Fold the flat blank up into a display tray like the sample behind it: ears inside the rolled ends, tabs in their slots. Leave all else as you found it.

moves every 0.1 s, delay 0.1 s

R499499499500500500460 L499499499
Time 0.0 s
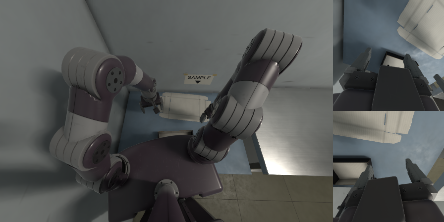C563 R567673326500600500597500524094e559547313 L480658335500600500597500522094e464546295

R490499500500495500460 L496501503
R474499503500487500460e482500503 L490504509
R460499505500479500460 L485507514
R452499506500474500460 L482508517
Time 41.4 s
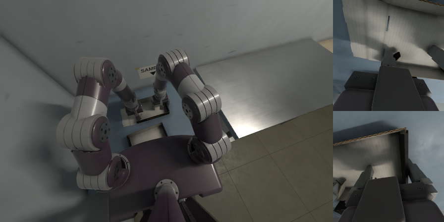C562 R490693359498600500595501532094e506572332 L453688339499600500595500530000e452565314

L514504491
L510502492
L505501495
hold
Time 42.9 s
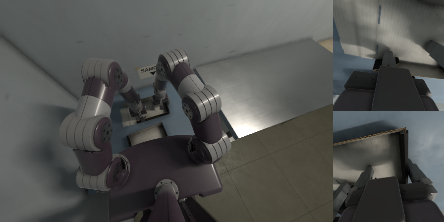C562 R490693359498600500595501532094e506572332 L455689339500600500595500530000e451566315

L471498498
L472497495
L476490506
L481483522
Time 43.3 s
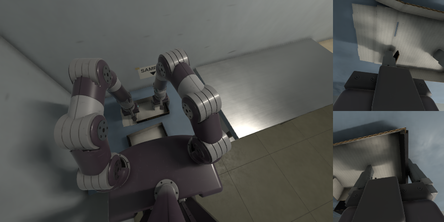C562 R490693360498600500595501532094e506572333 L443688338500600500595500530000e443565314

L483479533
L483478537
L483482540500500500500
L485488542
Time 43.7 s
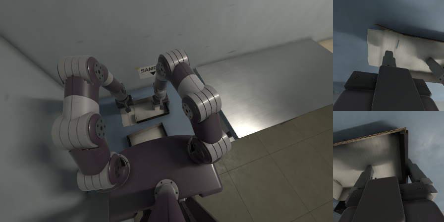C562 R490693359498600500595501532094e506572332 L435679352500600500595500530000e439564315

L487496543
L490504542
L493517528
L495526510
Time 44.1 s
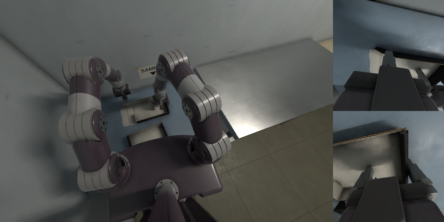C562 R490693359498600500595501532094e506572332 L430679369500600500595500530000e437573322

L498520484
L500508466
L506500462
L512500468
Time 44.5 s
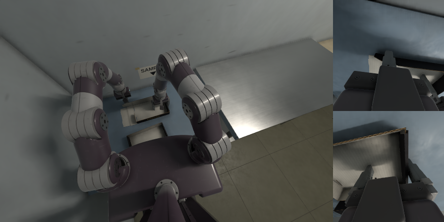C562 R490693359498600500595501532094e506572332 L430685362500600500595500530000e436571319

L522502477
L529503485
L529502493
L525503499
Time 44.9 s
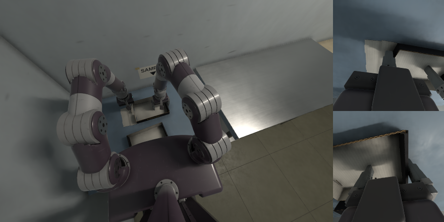C562 R490693359498600500595501532094e506572332 L439686353500600500595500530000e443569318

L521504506
L519504510
L516504513
L512504515
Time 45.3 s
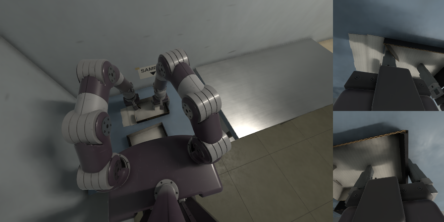C562 R490693359498600500595501532094e506572332 L448688356500600500595500530000e448571320

L507504515
L504503512
L502501507
hold
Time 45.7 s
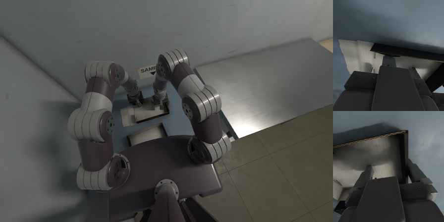C562 R490693359498600500595501532094e506572332 L451689361500600500595500530000e449574322

L500501501
hold
L499500499
L497500490
L493499480
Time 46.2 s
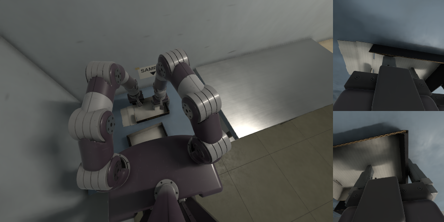C562 R490693359498600500595501532094e506572332 L451689360500600500595500530000e449574321

L486499476
L480498478
L475498484
L471498488
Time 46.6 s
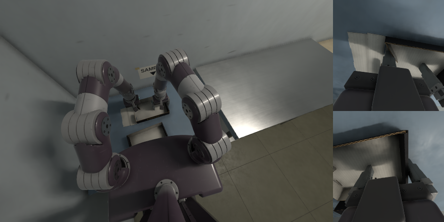C562 R490693360498600500595501532094e506572333 L443689352500600501595499530000e444570318

L466499484499500501500
L464499478499500502500
L465500475499500502500
L468500477499500502500
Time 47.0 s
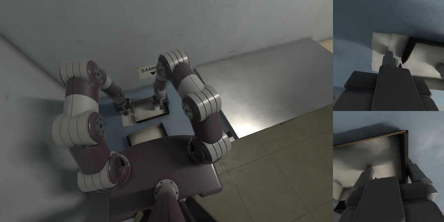C562 R490693360498600500595501532094e506572332 L429688344499600500595501530000e435568315

L474502481499500502500
L480504485
L488508491
L495511496500500501500
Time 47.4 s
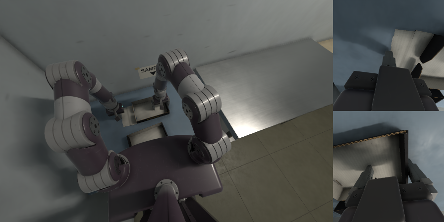C562 R490693360498600500595501532094e506572333 L420690337498600499595502530000e428568313

L499508499
hold
hold
L502501500
L505501499
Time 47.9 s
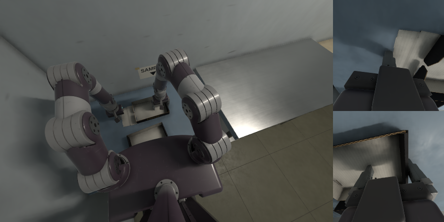C562 R490693360498600500595501532094e506572333 L419692337497600499595503530000e428569314

L505500499
L505499500
L504495500
L505490501
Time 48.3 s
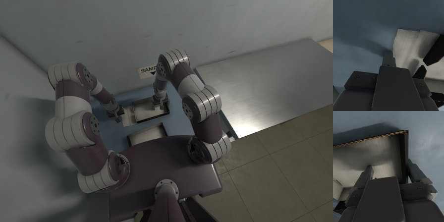C562 R490693360498600500595502532093e506572333 L421692337496600499595504530000e430569314

L506488501
L507489502
L508490502
L508492502
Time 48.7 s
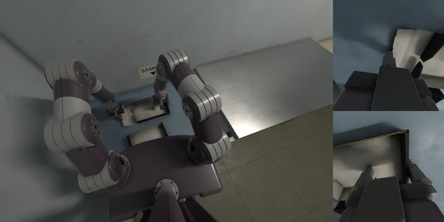C562 R490693360498600500595501532093e506572333 L422687337496600499595504530000e431565312

L508494502
L506496501
L497501498
L488508495
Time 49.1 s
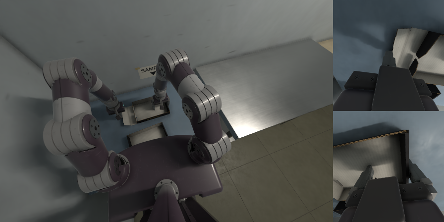C562 R490693360498600500595501532093e506572333 L423685338496600499595504530000e432564311

L488515496
L495518499
L503513501
L508503502
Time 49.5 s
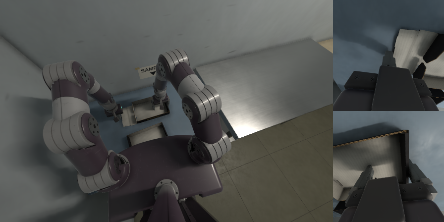C562 R490693359498600500595501532093e506572332 L419691337497600499595503530000e429569313

L509492503
L507486502
L508486502
L509488502
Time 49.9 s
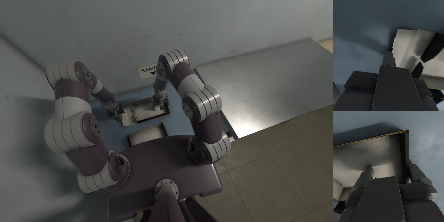C562 R490693360498600500595501532093e506572333 L422688338497600499595504530000e431565312

L511488503
L513487504
L515485504
L517484505
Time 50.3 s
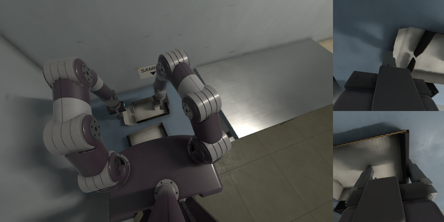C562 R490693360498600500595501532093e506572333 L426682339496600499595504530000e435561310

L518485505
L519486506
L520489506500500498500
L520492506501500496510
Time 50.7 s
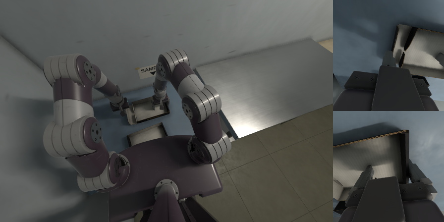C562 R490693360498600500595501532093e506572333 L433676341497600499595503530000e440557308

L518495506
L516497505501500498515
L513500504501500496500
L511503503502500492513
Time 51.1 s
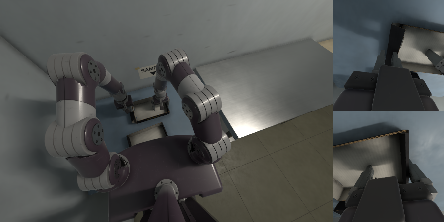C562 R490693359498600500595501532093e506572332 L441674343501600500595499530025e443557308

L509507503503500490500
L507509502504500490500
L504506502503500493500
hold
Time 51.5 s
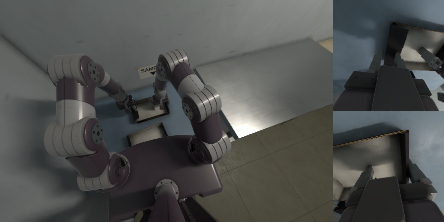C562 R490693359498600500595501532093e506572332 L444677344514599505594485530038e440559309

hold
L500500500
L500501500500500499504
L501506500501500495500
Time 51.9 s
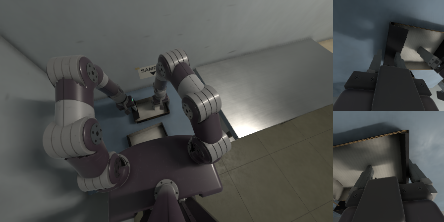C562 R490693360498600500595501532093e506572333 L444677344515599505594484530038e439559309

L502512500503500491497
L501513500502500493500
L501511500501500497480
L502508500500500500500
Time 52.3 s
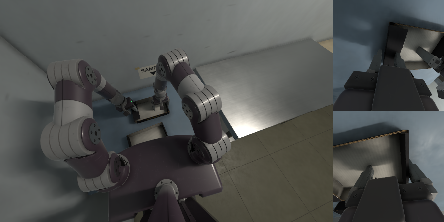C562 R490693360498600500595501532093e506572333 L445681345525597508592474529025e436564309

L503506501499500503494
L503506500497500508500
L502508500495500513492
L501509499495500515500
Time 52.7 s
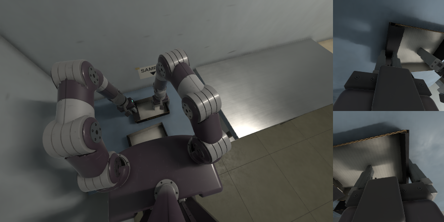C562 R490693360498600500595502532093e506572333 L445682345517598506594482530019e440563312

L501509500495501515488
L499509500497501510500
L499509499
L498509499
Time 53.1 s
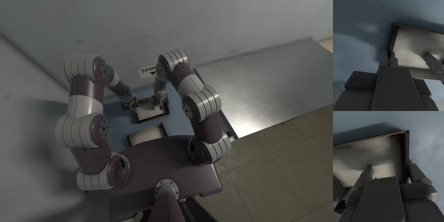C562 R489693360498600500595502532093e505572333 L445683345500600501595500531008e445563315

L498510499499501500497
R501508499 L498513499
L498515499
L498518499
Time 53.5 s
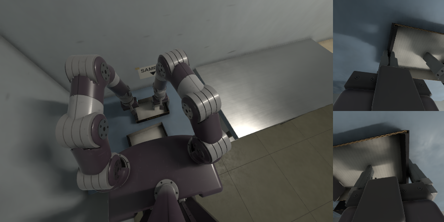C562 R489693360498600500595501532093e505573333 L445683346501600501595499530007e445563316

L499519499
L499519499
L499518499
L500516499
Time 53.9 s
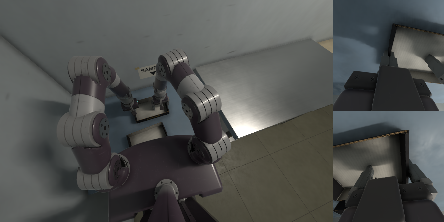C562 R489693360498600500595502532093e505572333 L445686346500600501595500531006e445566317

L500515499
L500515499500501500507
hold
hold
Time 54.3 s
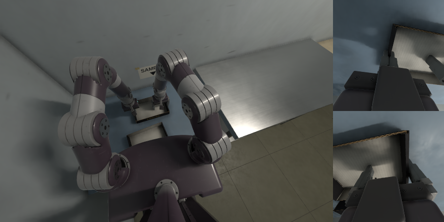C562 R489693360498600500595501532093e505573334 L445687346499600501595500530006e445566317

hold
hold
hold
L498512498499500499509
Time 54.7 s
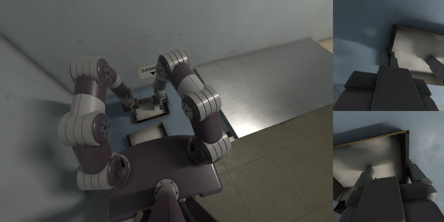C562 R489693360498600500595501532093e505572333 L445687346500600501595500530007e445566317

hold
L497513498
L496513498
L496513497
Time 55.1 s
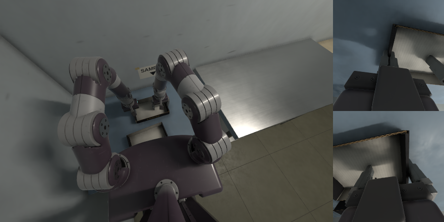C562 R489693360498600500595502532093e505573333 L444687346501600501595499530007e444566317

L495513497
hold
L495513497499500501509
hold
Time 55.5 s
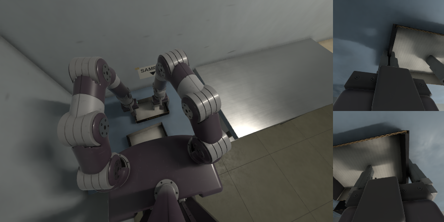C562 R489693360498600500595502532093e505572333 L444687345501600501595499530008e444566317

L496513498499500501509
hold
hold
hold
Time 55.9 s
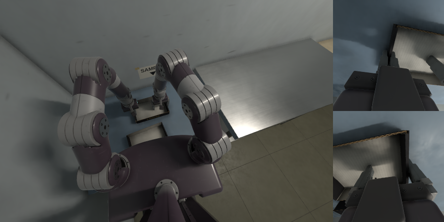C562 R489693360498600500595502532093e505573333 L444687345500600501595499530010e444566317

hold
L498507498
L500502499499500500540
L500501499499501500540
L500499500500501500540
L501499500500500500540
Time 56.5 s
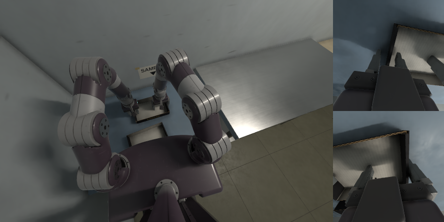C562 R490693359499600500595501532093e506572332 L445688344500600500595500530049e445566316

L500499500500500500540
L500500500500500501512
L500500500
hold
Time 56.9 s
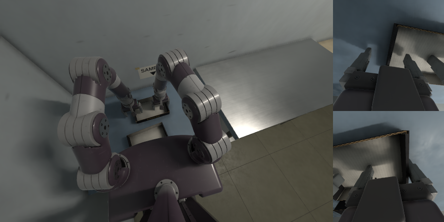C562 R490693359498600500595501532093e506572332 L445687344500600500595500530094e445566317

hold
R503497500499500500500 L500491500
R505485500500500499500 L500482500
R506470501 L501475500
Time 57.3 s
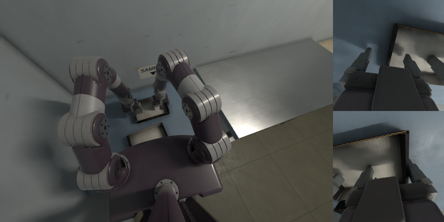C563 R491692359499600499595501532094e507570331 L445685344500600500595500530094e445563314

R506461499 L501472498
R510459501 L500471497
R515460504 L498471498
R519467506 L496474499
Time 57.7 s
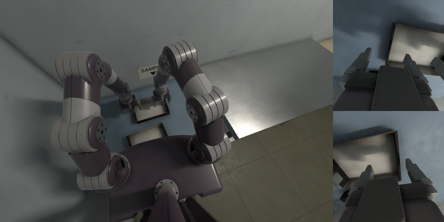C563 R494676360499600500595501532094e513558325 L444673344500600500595500530094e445554308

R520473506 L496478499
R517479505 L496482498
R514485503 L497486498
R508492501 L498492498
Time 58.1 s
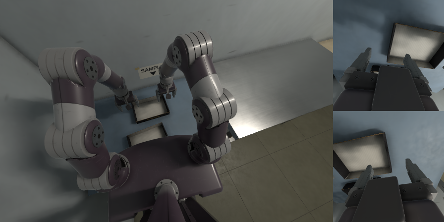C563 R501666362499600500595501532094e519552322 L442664343500600500595500530094e444549303

R503497501500500499500
R500499500
hold
hold
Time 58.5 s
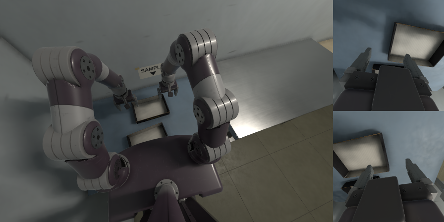C563 R502664363500600500595500532094e519552322 L442663343500600500595500530094e444549302

hold
R501499498
R501499498 L501499498
hold
hold
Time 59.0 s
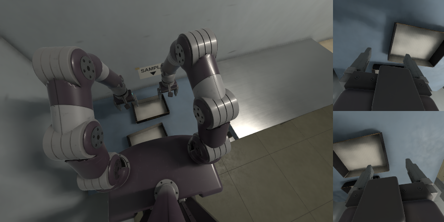C563 R502664363500600500595500532094e519551322 L442663343500600500595500530094e445549302

hold
hold
hold
hold
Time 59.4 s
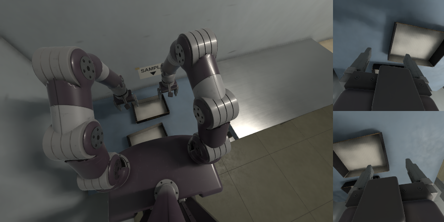C563 R502664363500600500595500532094e519551322 L442663343500600500595500530094e445549302

hold
hold
hold
hold
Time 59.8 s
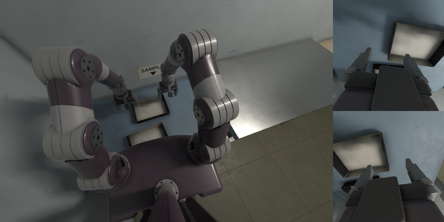C563 R502664363500600500595500532094e519551322 L442663343500600500595500530094e445549302

done
